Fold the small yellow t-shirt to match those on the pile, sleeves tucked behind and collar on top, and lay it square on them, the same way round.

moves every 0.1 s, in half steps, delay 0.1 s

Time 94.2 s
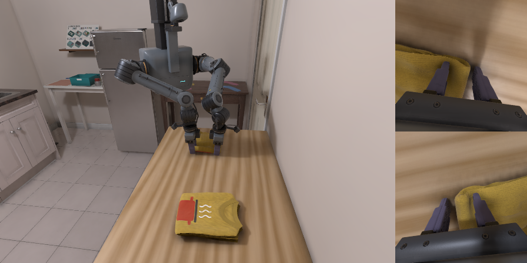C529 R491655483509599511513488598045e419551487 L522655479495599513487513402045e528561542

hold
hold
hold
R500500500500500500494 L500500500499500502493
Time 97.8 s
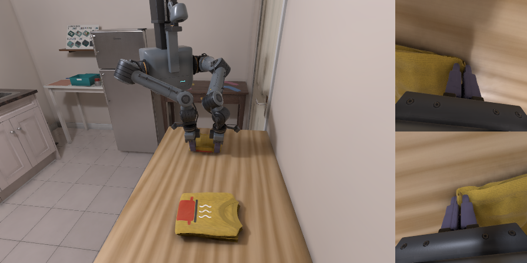C529 R491654483510599511513488598008e419551486 L522654479495599513487512402008e529560543

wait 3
R499494502499500502500 L501496503
R499486502497500501500 L501486503497500501500
R501480503496500500500 L501480503496500500500
R500476504496500500500 L501476503496500500500
R500472504 L500472504496500500500
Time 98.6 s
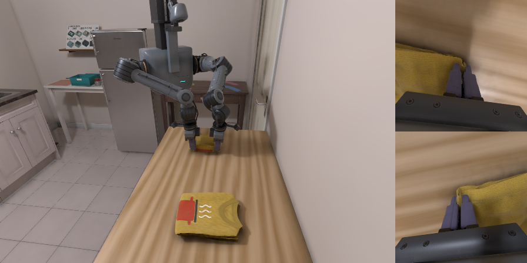C529 R491652484509599509513490599008e418549487 L522652480495599511487510401008e532558544

R500470504497500501500 L502470505496500500500
R500468504495500502500 L501468507497500501500
R499466506495500502500 L501466507495500502500
R500464509496500500500 L500464509495500502500
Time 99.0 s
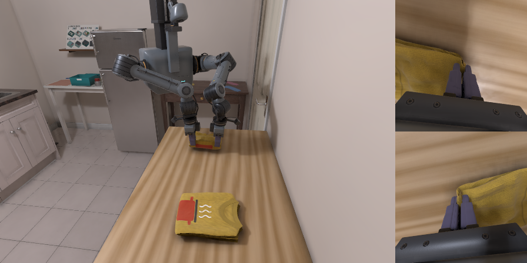C529 R491644485508599506513493599008e417544488 L523644481494600507487507401008e539551547

R503460512496500500500e498468510 L503460512496500500500
R501456516495500502500 L502456514496500500500
R501454518493500501500 L503454517495500502500
R502452519493500501500 L504452520495500502500
